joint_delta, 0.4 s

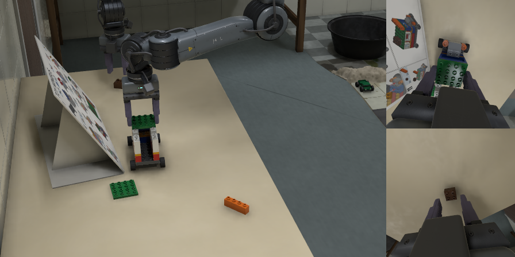R joints -62 40 -9 113 -14 -44 31, 20 -336 64, 0 0 -100, 32 -95 0, 45. L joints 1 2 -36 88 -47 -87 -55, 314 -3 108, 0 0 -100, -67 75 0, 63. Torso joints 698. Base. Camera 1465 940 925, -72 -49 -50, -55 84 -3

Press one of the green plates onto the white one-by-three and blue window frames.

R499500500501500500500500 L501501499498501502500512 B500500500
